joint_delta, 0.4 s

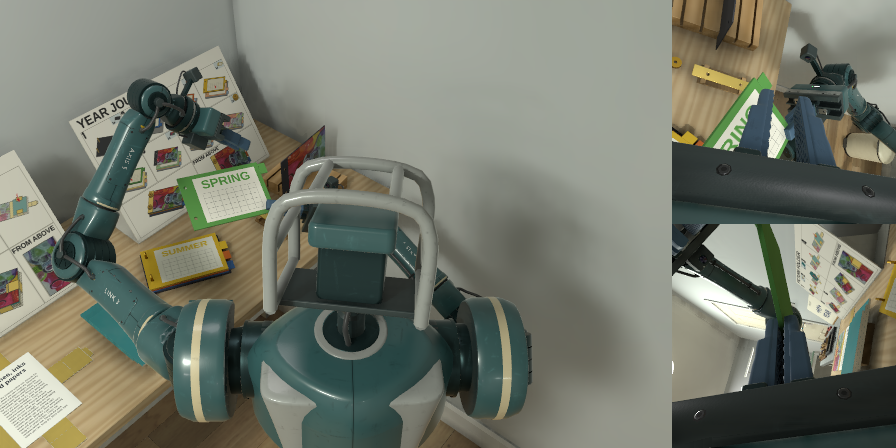R joints 44 6 -42 84 -58 49 0, 462 144 166, -11 97 23, 31 25 -92, 3. L joints 86 49 -44 88 -75 90 13, 518 204 281, 30 -66 -69, -59 -70 40, 20. Torso joints 249. Base. Camera -556 30 1071, 73 -1 -68, -1 -100 0

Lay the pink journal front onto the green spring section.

R587494315484345357800497 L403500432618238285492500 B500500500
